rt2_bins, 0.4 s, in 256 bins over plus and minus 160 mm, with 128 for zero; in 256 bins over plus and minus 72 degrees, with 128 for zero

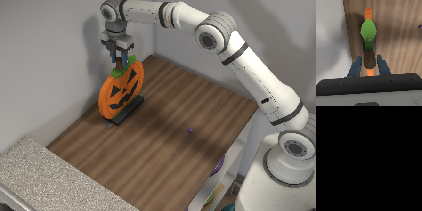R 743 -58 264, -1 0 -100, -100 6 1, 37. Base. Camera 106 820 1168, 32 -60 -73, -88 -48 0

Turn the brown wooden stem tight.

0 128 128 128 128 128 195 216 128 128 128
